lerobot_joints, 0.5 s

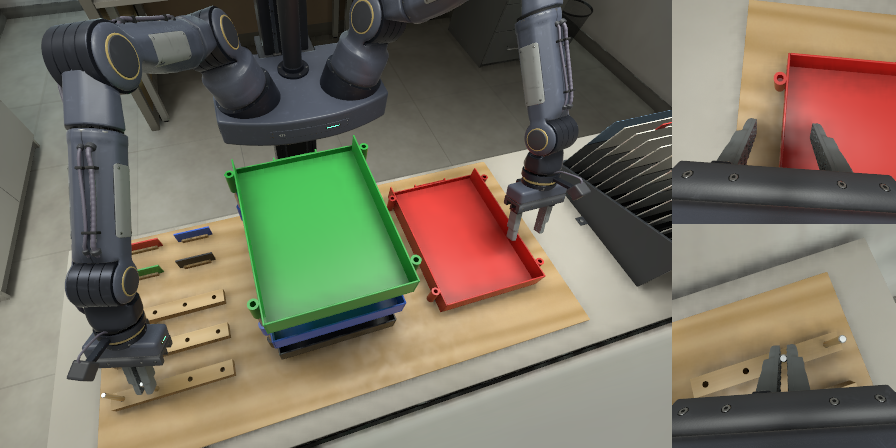R joints 16 57 -9 60 -13 27 0, 698 -426 81, 48 -12 -87, -23 -97 0, 6. L joints 22 44 0 84 -18 22 -12, 600 392 82, 42 0 -91, 0 -100 0, 60. Torso joints 587. Base. Camera 861 -148 749, -50 17 -85, 28 96 3
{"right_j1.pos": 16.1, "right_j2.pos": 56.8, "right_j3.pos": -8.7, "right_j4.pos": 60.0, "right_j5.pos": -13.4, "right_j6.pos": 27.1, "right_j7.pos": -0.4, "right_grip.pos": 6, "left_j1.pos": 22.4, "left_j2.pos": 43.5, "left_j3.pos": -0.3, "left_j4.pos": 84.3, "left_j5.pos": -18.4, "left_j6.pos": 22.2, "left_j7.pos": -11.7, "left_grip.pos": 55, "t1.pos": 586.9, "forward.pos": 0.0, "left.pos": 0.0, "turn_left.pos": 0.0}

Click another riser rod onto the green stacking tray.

{"right_j1.pos": 13.0, "right_j2.pos": 48.4, "right_j3.pos": -7.8, "right_j4.pos": 59.7, "right_j5.pos": -13.4, "right_j6.pos": 36.5, "right_j7.pos": -2.0, "right_grip.pos": 0, "left_j1.pos": 22.4, "left_j2.pos": 43.5, "left_j3.pos": -0.3, "left_j4.pos": 84.3, "left_j5.pos": -18.4, "left_j6.pos": 22.2, "left_j7.pos": -11.7, "left_grip.pos": 55, "t1.pos": 586.9, "forward.pos": 0.1, "left.pos": 0.1, "turn_left.pos": 0.0}
